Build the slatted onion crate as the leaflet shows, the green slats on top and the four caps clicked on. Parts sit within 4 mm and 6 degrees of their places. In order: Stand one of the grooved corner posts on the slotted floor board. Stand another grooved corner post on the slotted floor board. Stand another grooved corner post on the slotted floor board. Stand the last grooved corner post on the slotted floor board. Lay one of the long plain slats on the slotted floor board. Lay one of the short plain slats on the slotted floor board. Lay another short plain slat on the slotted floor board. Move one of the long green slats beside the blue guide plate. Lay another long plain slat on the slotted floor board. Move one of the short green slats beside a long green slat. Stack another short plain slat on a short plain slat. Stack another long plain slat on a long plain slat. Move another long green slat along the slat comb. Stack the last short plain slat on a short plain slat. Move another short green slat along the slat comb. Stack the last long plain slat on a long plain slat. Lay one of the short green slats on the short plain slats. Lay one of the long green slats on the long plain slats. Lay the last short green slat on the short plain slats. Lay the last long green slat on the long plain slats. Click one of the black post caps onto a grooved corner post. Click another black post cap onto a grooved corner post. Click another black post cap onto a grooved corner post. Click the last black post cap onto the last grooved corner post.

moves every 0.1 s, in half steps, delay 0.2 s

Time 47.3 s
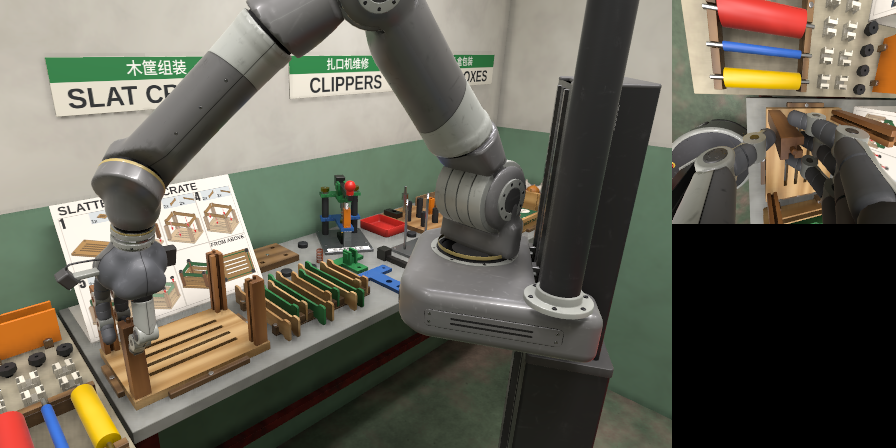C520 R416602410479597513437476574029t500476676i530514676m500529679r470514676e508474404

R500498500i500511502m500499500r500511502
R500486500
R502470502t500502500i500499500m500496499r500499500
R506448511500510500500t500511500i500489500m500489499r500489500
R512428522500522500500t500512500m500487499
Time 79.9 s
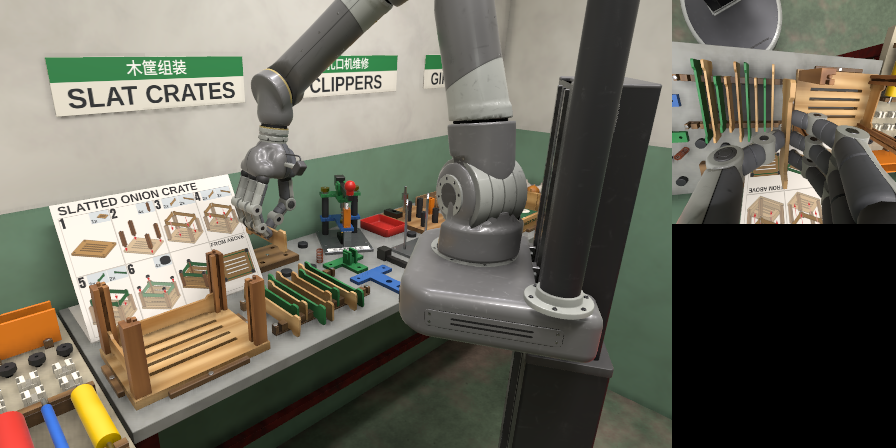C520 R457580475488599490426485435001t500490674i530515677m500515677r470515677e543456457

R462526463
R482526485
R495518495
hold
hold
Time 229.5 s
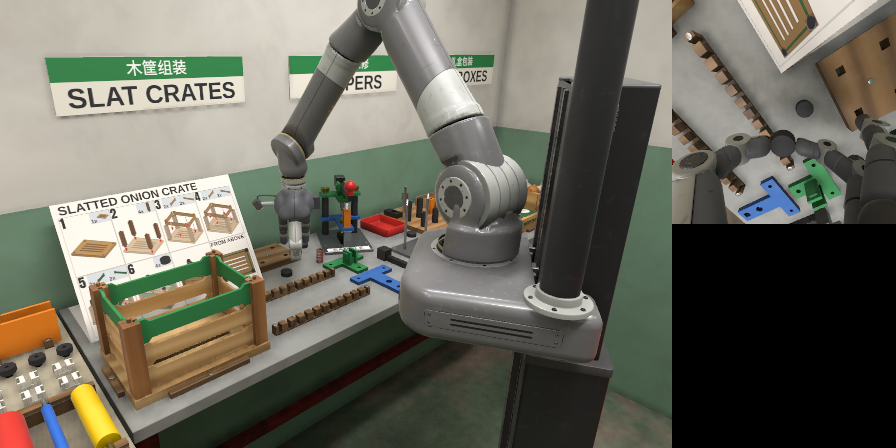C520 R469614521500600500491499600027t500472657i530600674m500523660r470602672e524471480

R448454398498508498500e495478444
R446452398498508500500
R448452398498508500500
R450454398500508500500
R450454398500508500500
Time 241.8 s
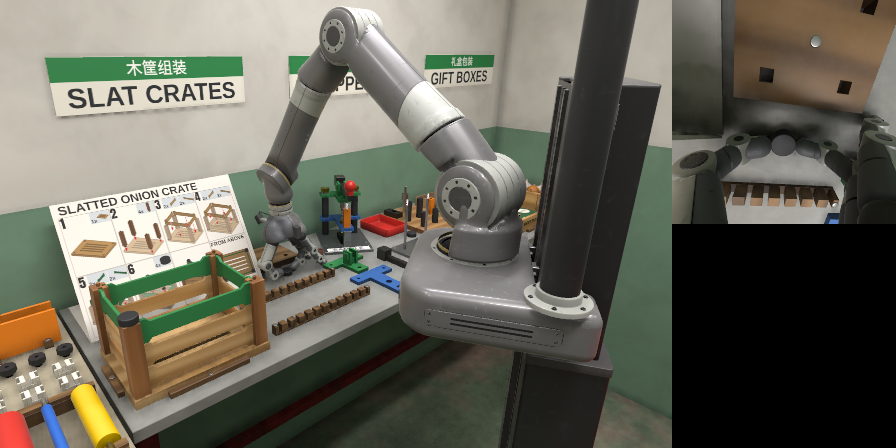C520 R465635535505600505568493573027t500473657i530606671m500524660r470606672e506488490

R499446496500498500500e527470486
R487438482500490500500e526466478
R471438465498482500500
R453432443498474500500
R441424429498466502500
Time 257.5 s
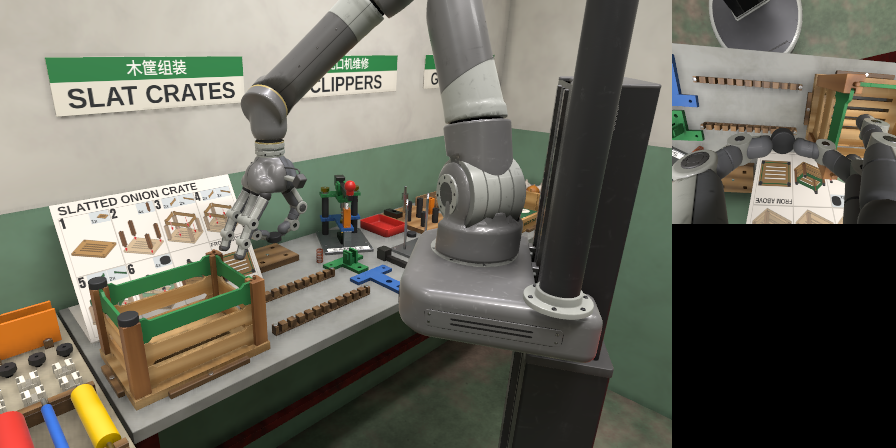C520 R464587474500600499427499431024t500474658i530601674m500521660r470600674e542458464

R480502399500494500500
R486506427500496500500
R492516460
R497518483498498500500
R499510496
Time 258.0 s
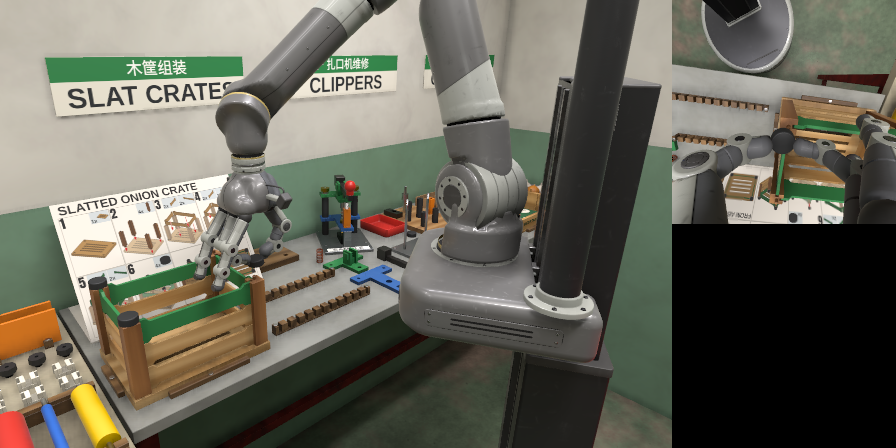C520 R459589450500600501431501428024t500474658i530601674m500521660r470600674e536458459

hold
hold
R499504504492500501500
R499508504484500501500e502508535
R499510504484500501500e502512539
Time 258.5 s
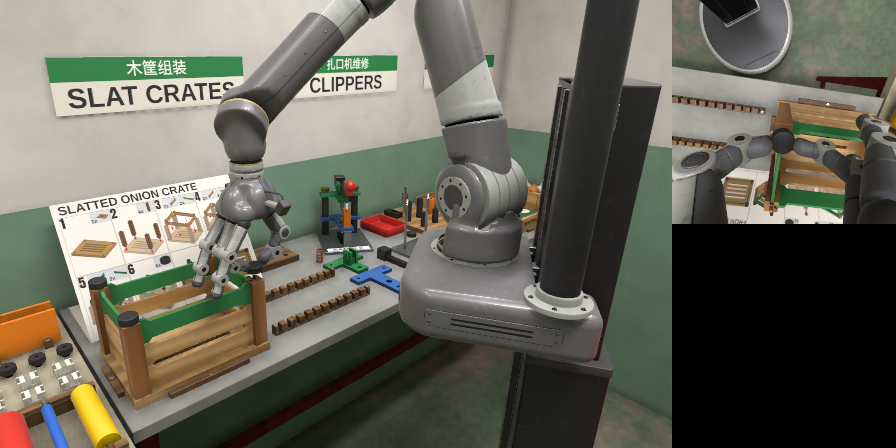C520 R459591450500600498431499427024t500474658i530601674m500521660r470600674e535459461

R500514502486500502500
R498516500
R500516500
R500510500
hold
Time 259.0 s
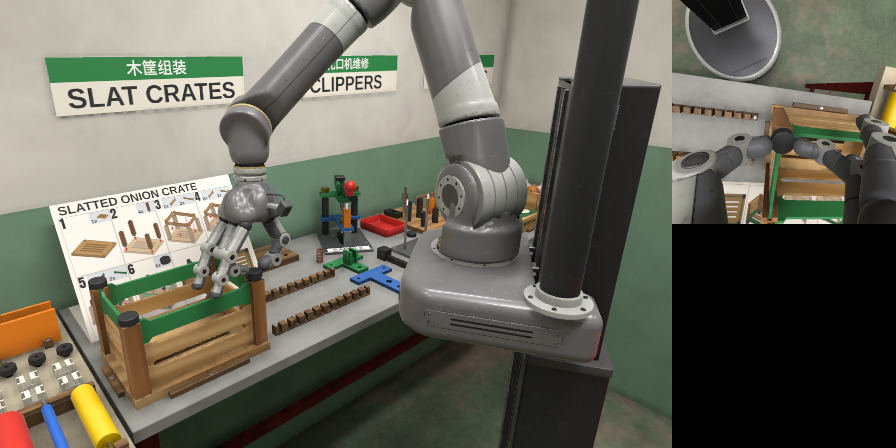C520 R459595450499599488431491428024t500474658i530601674m500521660r470600674e534462469

hold
R500504500i500499500m500497499
Rt500501500m500499500
R500500500t500499500i500501500m500501500
R500496500t500497500i500501500m500502500
R500488500502500500500t500496500m500504500
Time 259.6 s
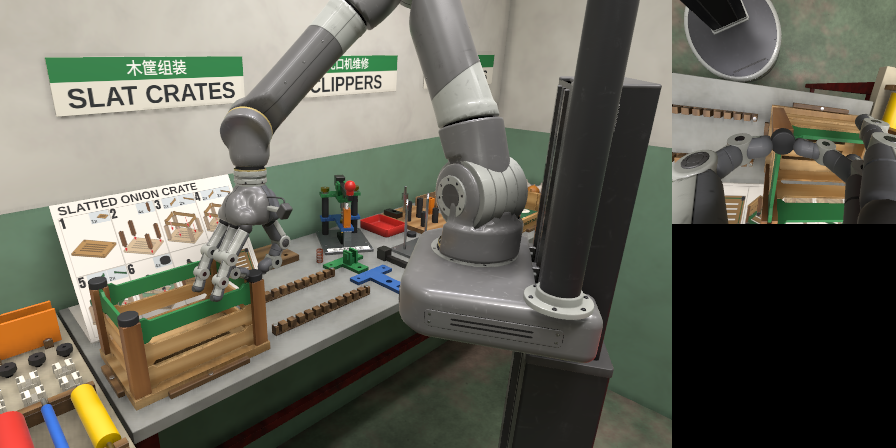C520 R459595450499599488431491428025t500474657i530600674m500522659r470600674e534462469

R500480500506500499500i500501499m500504500r500502499
R500482498514500498500i500512492r500513493
R500488498520500499500t500507501i500523483m500496501r500524483
R500494498514500498500i500521485m500496501r500521485
R500500500t500506500m500496500
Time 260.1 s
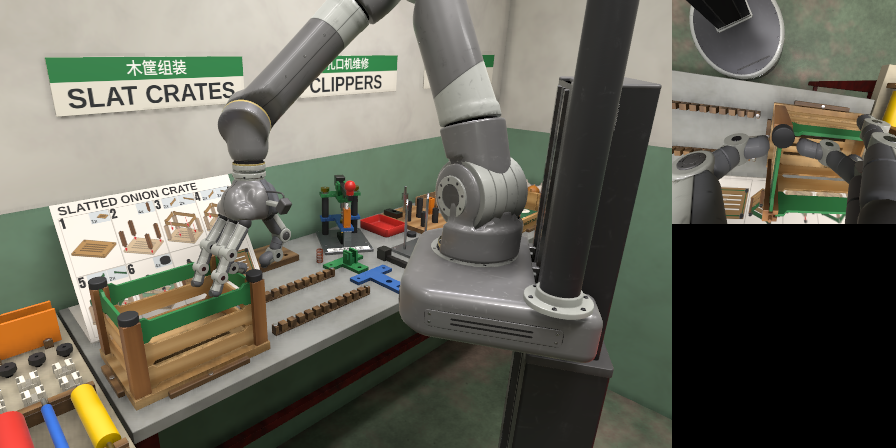C520 R459591450499600496431497427032t500470657i530607670m500526659r470608670e535459462

Rt500504500m500495500
R500502500m500495500
R500502498t500502500m500495500
Rt500503499m500495500
R500504500t500504499m500495500
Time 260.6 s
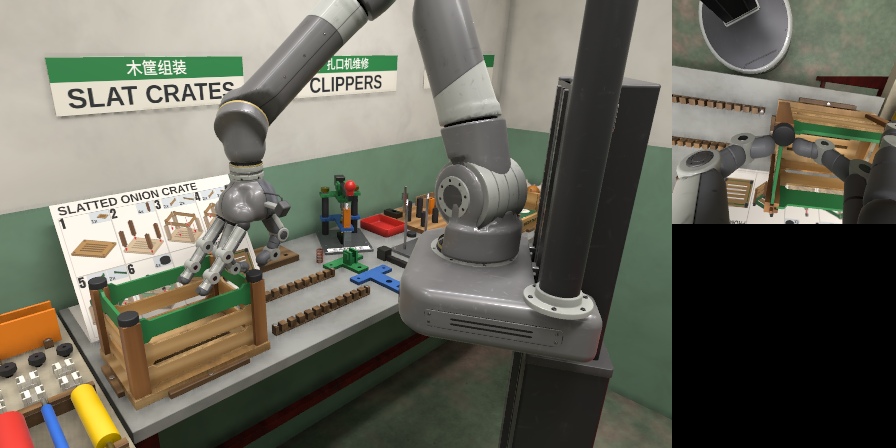C520 R459591450500600500431500427018t500478658i530625657m500519660r470625657e534459462

Rt500504500m500495500
R502502500t500504500m500495500
R502502500t500504500m500495500
R500502500t500504500m500495500
R500502500t500504500m500496500
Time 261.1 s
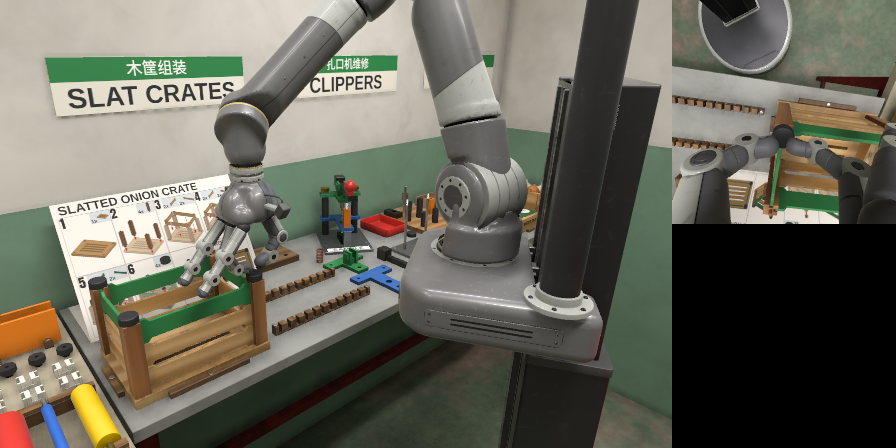C520 R459592450500600500431500427006t500482658i530625657m500512660r470625657e534460462

R500502502t500505500m500497500
R500504500t500505500
R500510500t500505500
R500516500t500501498i500499501m500497498r500499501
R500522500t500503498i500497503m500493497r500496504
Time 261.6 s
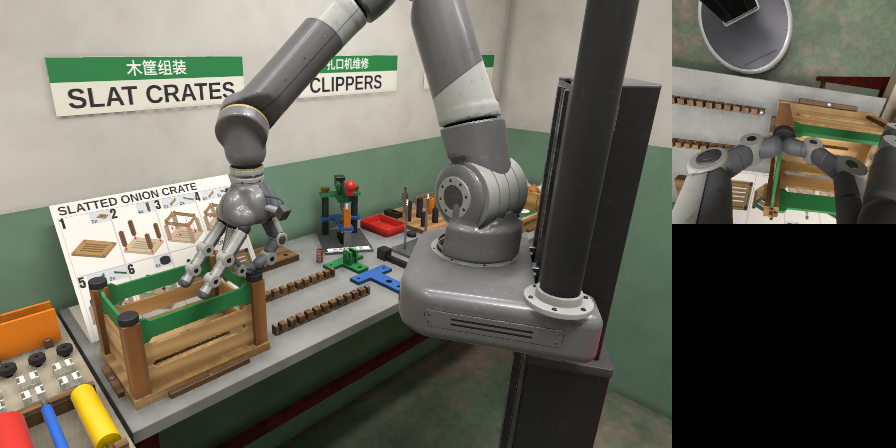C520 R459593450500600500431500427000t500488658i530625657m500508661r470625657e533460462

R500528500t500504497i500493506m500489495r500493506
R500532500t500505499i500491508r500491507
R502536500i500492506r500490508
R502536500t500505500i500492506r500493505
R502536500i500493505r500497502
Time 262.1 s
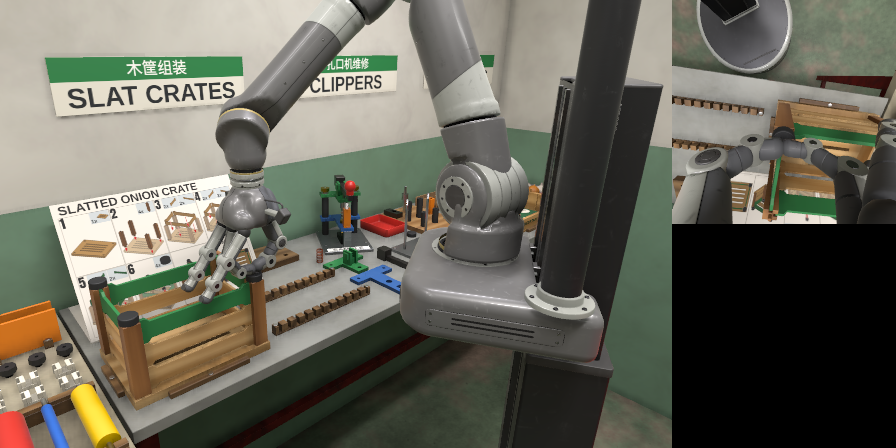C520 R459594450499600501431500427000t500488654i530618663m500506656r470614666e532460463

hold
Rr500497502
R502532500i500503498r500497502
R502520500t500503502i500505496m500496501r500502499
R502504500t500497504i500509493m500505504r500509493
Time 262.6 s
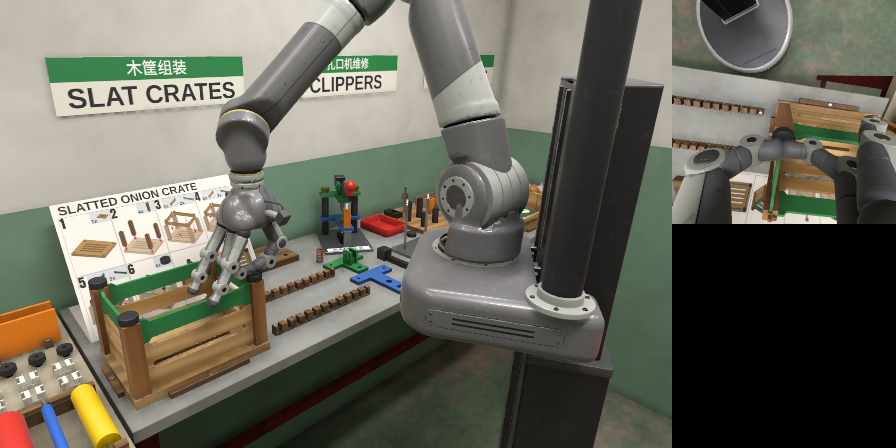C520 R459595450499600501431500427000t500488653i530606671m500506655r470608670e531461463

R502484500t500485504i500516488m500519504r500514490
R503464505t500480503i500516487m500524503r500510492
R513454520500498500500r500510491
R528456541498496500500i500509492m500510501
R544458566498494500500i500509492
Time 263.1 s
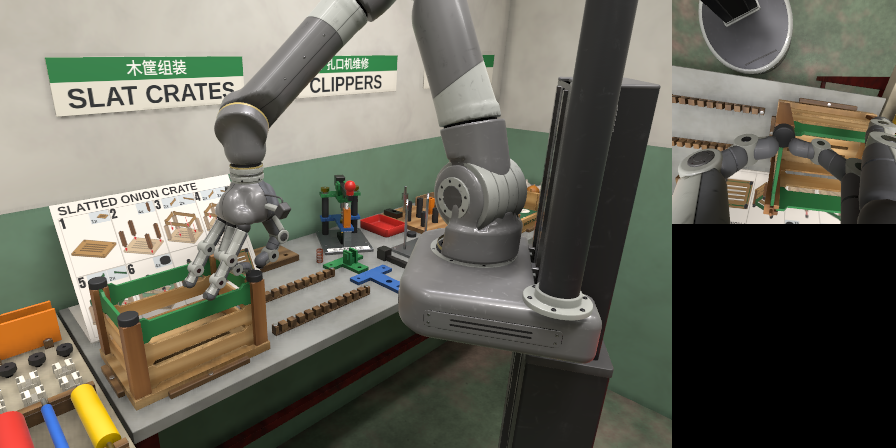C520 R460589451500600500432500427026t500475657i530617663m500524660r470619661e538458459

R557458586498492498500
R563466594498492498500i500505496
R565476598498492498500t500499501
R566488602501492496500i500501499
R566496602501492496500
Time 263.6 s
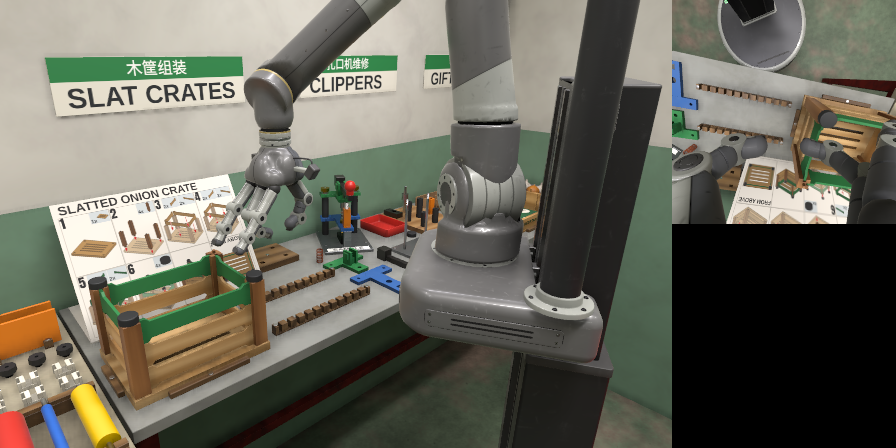C520 R473578472500600499437499423039t500468657i530625657m500530660r470624657e550454443

R566500602501490496500
R568502603501490496500
R568502605500492498500
R566502604500492498500
R566500602501492496500
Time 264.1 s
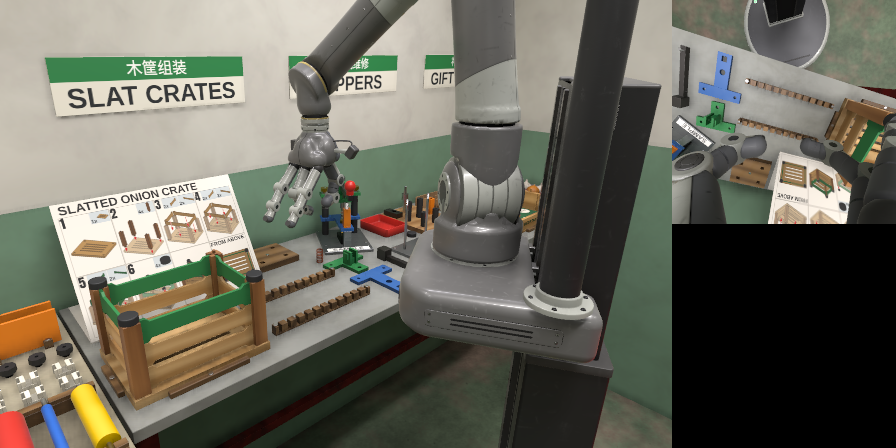C520 R492577501502600498444499417040t500467658i530625657m500530660r470624656e552454448

R568500603501492496500
R568502603501492496500
R566502604501492496500
R564502602500492498500
R566502602500492498500e529522568
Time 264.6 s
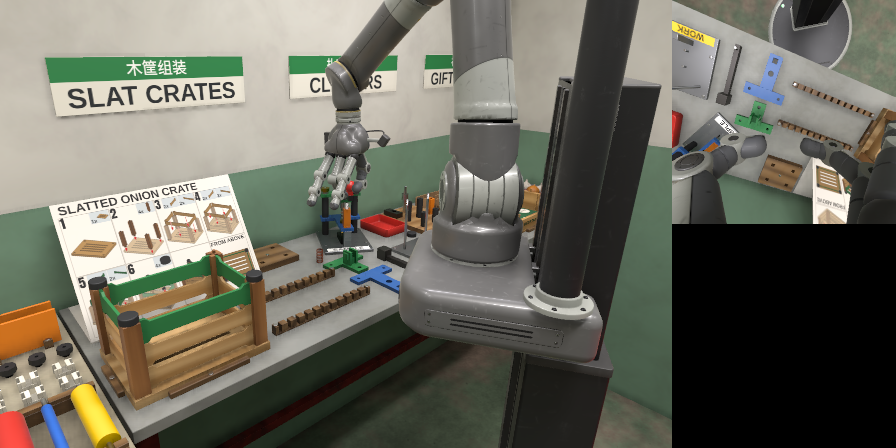C520 R511577529504600497450499413040t500467658i530625657m500530660r470624656e556457464

R566500602501492496500e531526568
R566500602503492496500e528528563
R564502600502490498500e524530563
R566500602500490498500
R566500602500492498500
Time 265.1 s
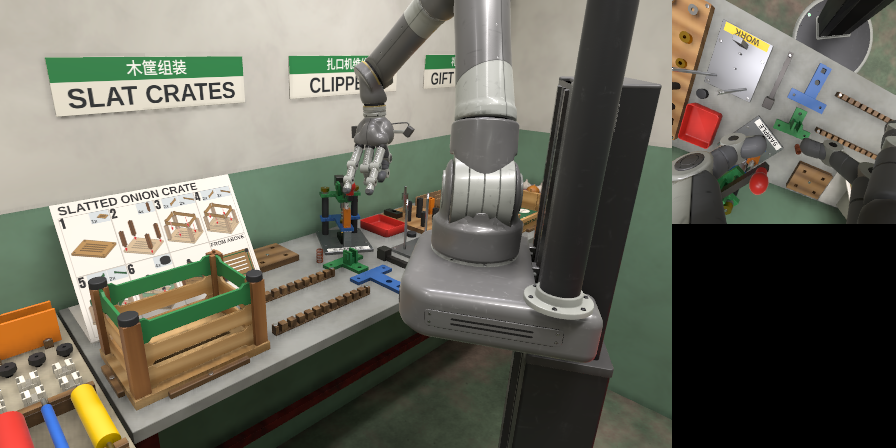C520 R529577558506600496458499409040t500467658i530625657m500530660r470624656e564464483

R566504602501492496500
R564510600503492496500
R562518600502492498500
R561528597502492498500
R558540591502492498500
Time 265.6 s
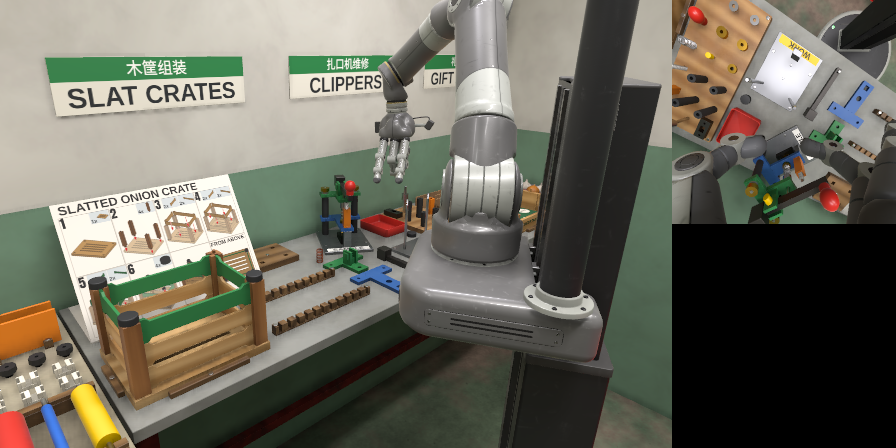C520 R548579586508600496466499406040t500467658i530625657m500530660r470624656e569478502

R545550570502492498500
R529556547e512554540
R512562522502498498500e512540528
R503568507
R498568500
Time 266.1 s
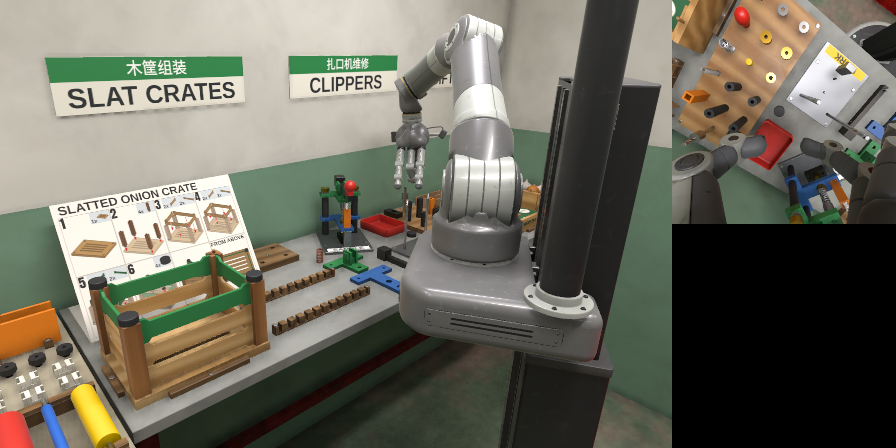C520 R561592606509600496471499404040t500467658i530625657m500530660r470624656e572495516

R496568499
R498570500
R500566500
R500554498
R498540498
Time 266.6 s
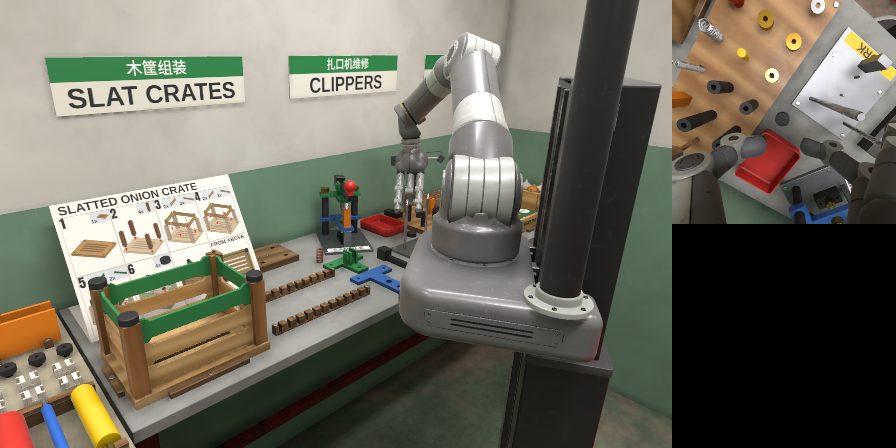C520 R560611606509599497472499404040t500467658i530625657m500530660r470624656e573502521

R498520500
R500506500
hold
hold
R500512500
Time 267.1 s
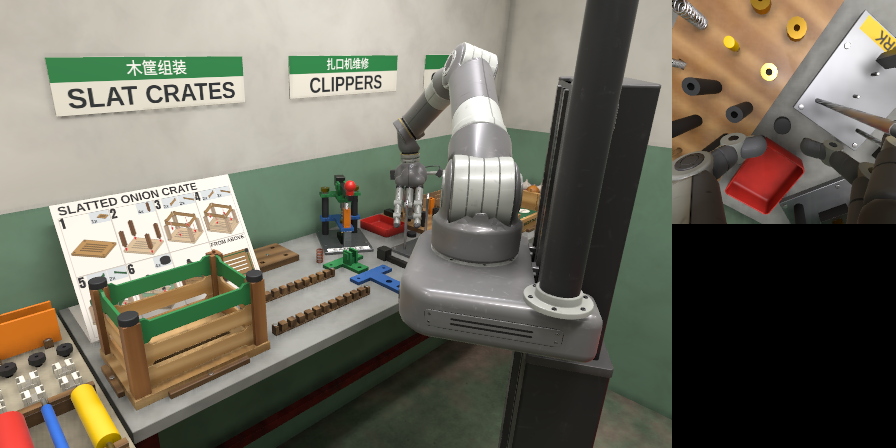C520 R560619606509600497472500404040t500467658i530625657m500530660r470624656e573505522

R500526500
R500538500
R500542500
R500542500502500502500
R500538502
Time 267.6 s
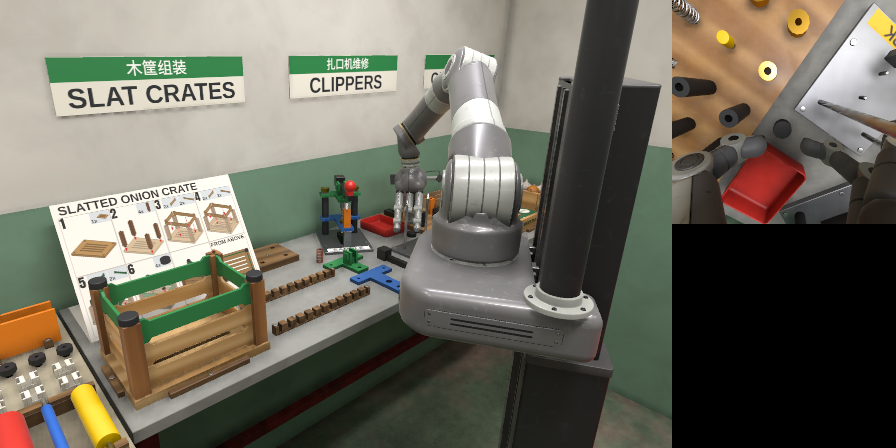C520 R560625606509600497472500404040t500467658i530625657m500530660r470624656e573509524

R500532500
R500524500
R500512500
Rt500504501m500496500
R500506498t500505501m500495500
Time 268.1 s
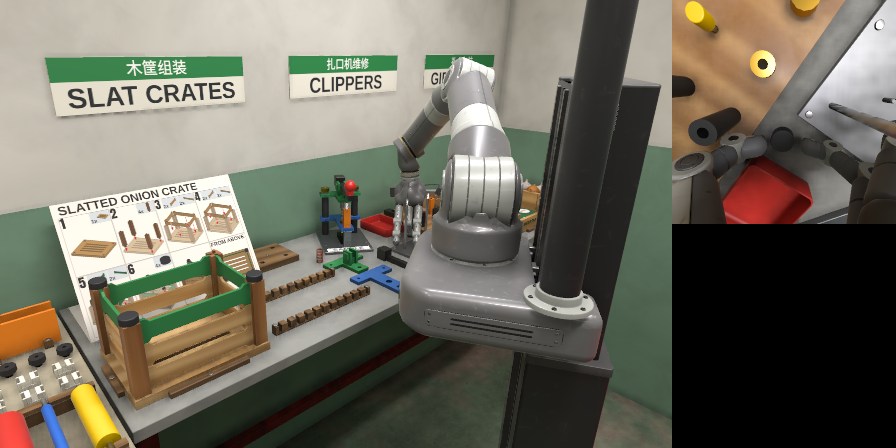C520 R560633606508600498472501404039t500468657i530625657m500530660r470624656e573513526

Rm500495500
Rt500504500m500495500
Rt500503500m500495500
Rt500503500m500495500
Rt500503500m500495500
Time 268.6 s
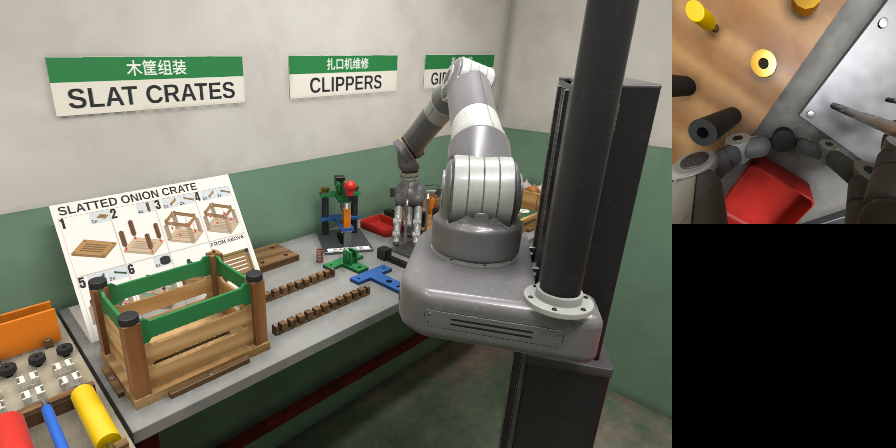C520 R560633607509600499472501404028t500472658i530625657m500524660r470624656e573512526

Rt500504500m500495500
Rt500500499i500499501m500498499
Rt500502498i500496503m500495497r500498502
Ri500493506r500495504
Rt500504499i500493506m500494497r500493506
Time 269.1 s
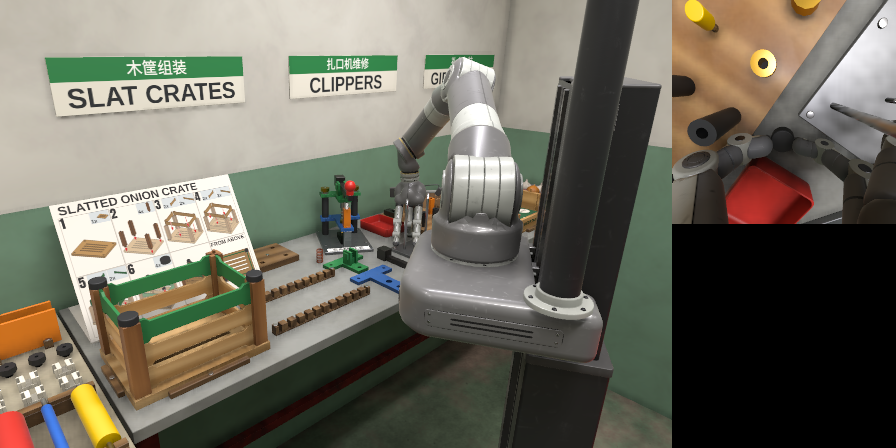C520 R560634606508600498472501404023t500474658i530625657m500520661r470624656e574513526

Ri500492506r500492506
Ri500492506r500492506
Ri500492506r500492506
Ri500492505r500492506
R502502500i500492505
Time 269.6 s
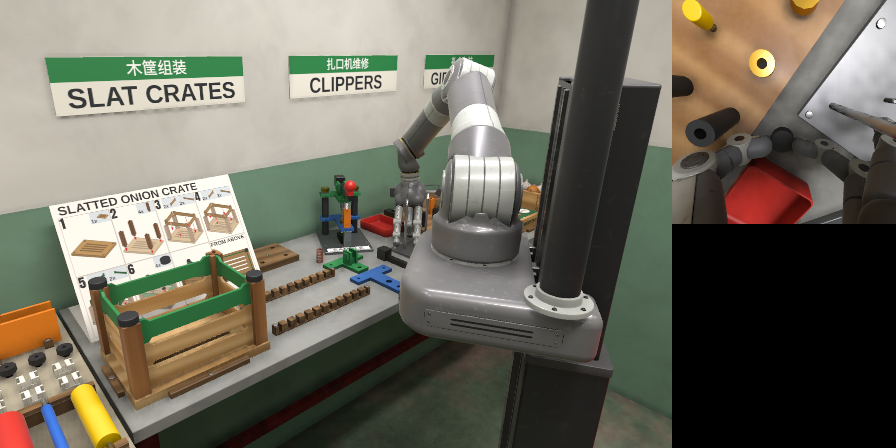C520 R560634606508600497472500404023t500473658i530615665m500520660r470620660e574513526

R502500500
R502494502i500492505r500492505
R502486502
R502468500i500492505r500494504
R500450500
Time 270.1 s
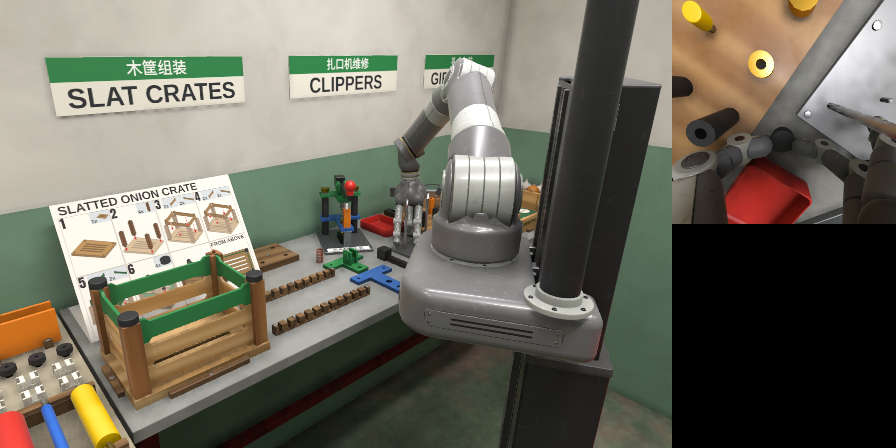C520 R560632606508600497472499404023t500474658i530608669m500520660r470614665e574512526

R500438500i500496502r500497503e505468485
R498436498m500494498r500496503e505470485
R500430500i500498501r500495503
R500422500t500504498r500494504
R498418500
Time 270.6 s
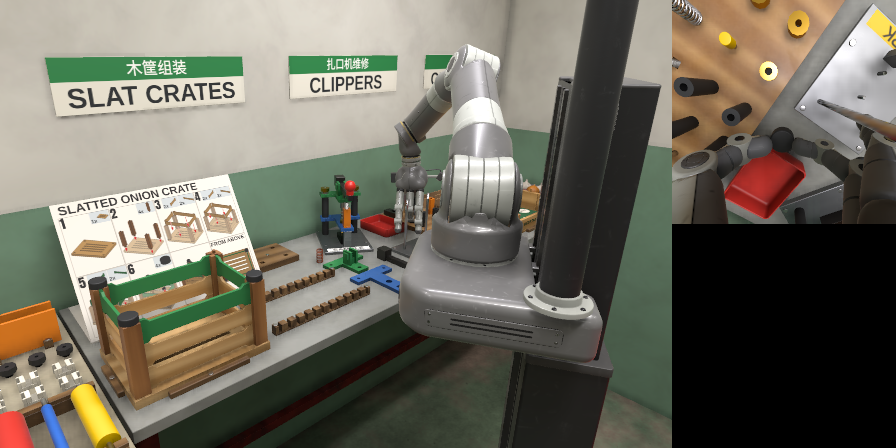C520 R560617606508600498472500404023t500474658i530601674m500520660r470608669e574503521

R500420500r500495503
R500420500
R498420498
R491422492e501472480
R481426481500502500500e506468477
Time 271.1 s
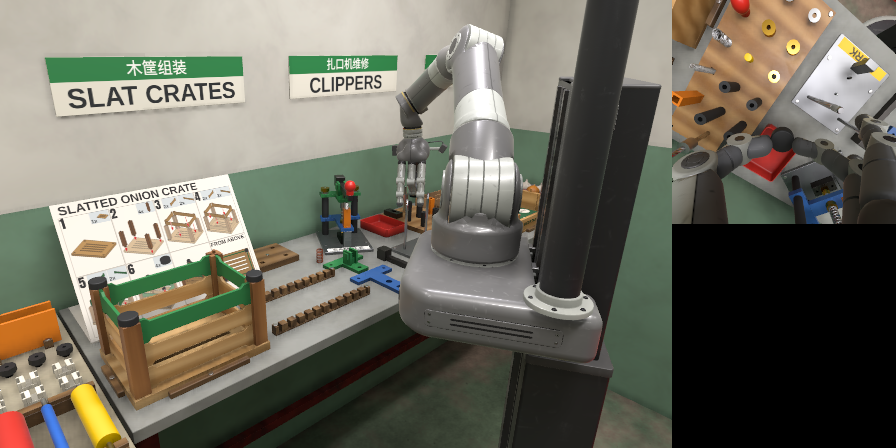C520 R561595606508600498472501404023t500474658i530600674m500520661r470601673e573493515

R460430459500506500500e496454463
R436438437500508502500
R419448424500508502500
R413462417498510502500
R413480415498510502500
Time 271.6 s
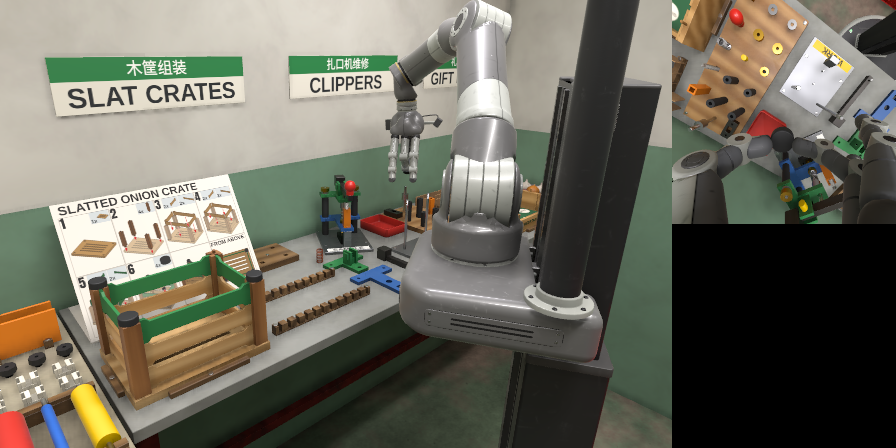C520 R549576595507600499468501405023t500474658i530600674m500520661r470601673e570479503

R411492414500510502500
R409498414500508502500
R409500412500508502500
R409500412500510502500
R411500412498510502500e477478466
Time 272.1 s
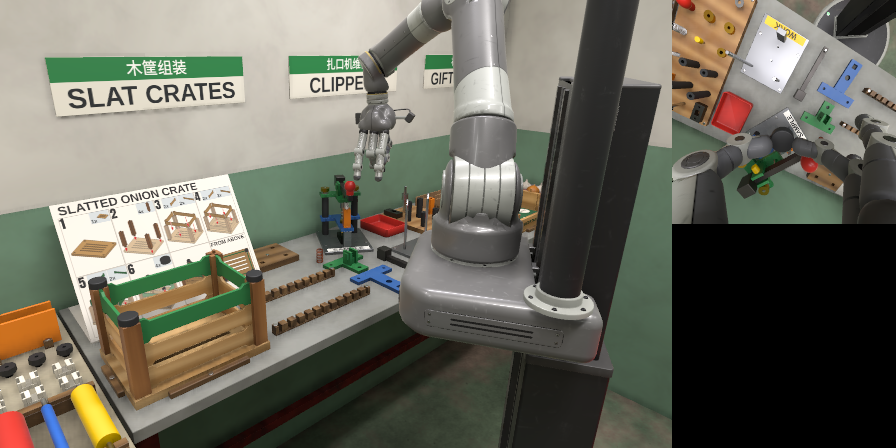C520 R524572571506600499459501409023t500474658i530600674m500520661r470601673e562468488

R411500414498508502500e479482470
R411500414500508502500e475484467
R409500412500510502500
R411500412499510504500
R411498414499508504500
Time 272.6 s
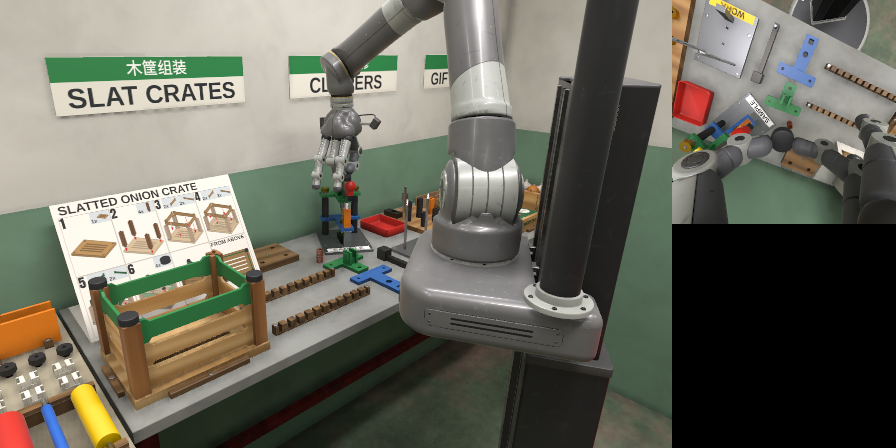C520 R499572547505600498451501413023t500474658i530600674m500520661r470601673e554462479

R411500414500508502500
R409502412500508502500
R409506414500510502500
R411510414500510502500
R413516415502508502500
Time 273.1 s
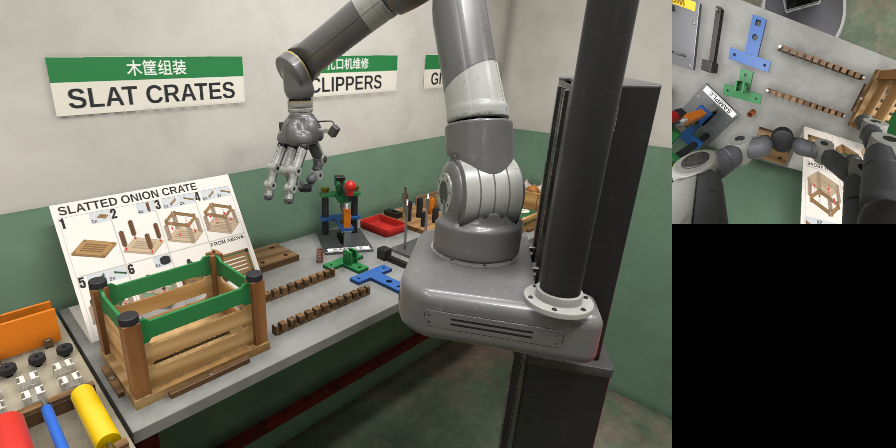C520 R474572522503600499443501418023t500474658i530600674m500520661r470601673e545461474

R411522414501508504500e460514512
R413528415499510504500
R414534419500510502500
R414536419502508502500
R421532424501508504500
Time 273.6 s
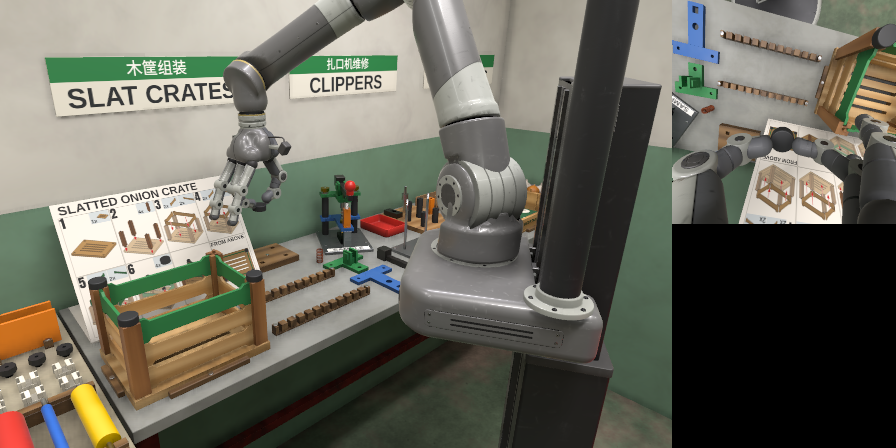C520 R449578498502600499435501424023t500474658i530600674m500520661r470601673e532466476

R434530434499506504500
R458530461500504502500
R481528483
R495516495
hold
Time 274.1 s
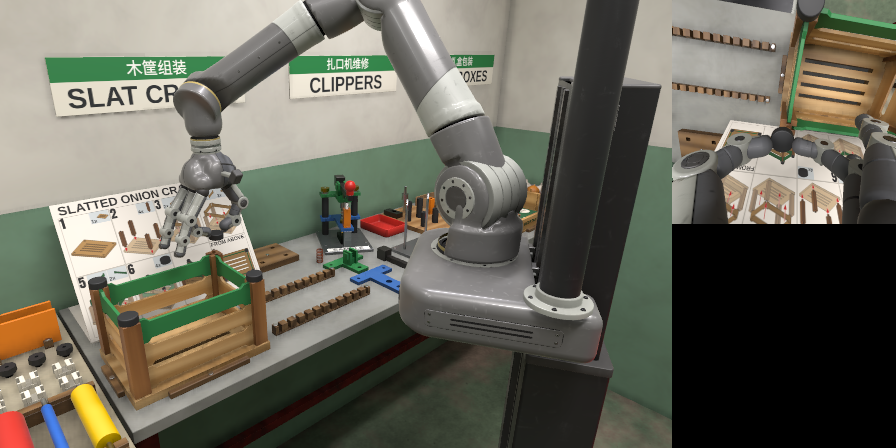C520 R432587481501600500431501428023t500474658i530600674m500520661r470601673e518472477

hold
hold
R498504502495500495500
R498510502489500490500
R498516502488500490500
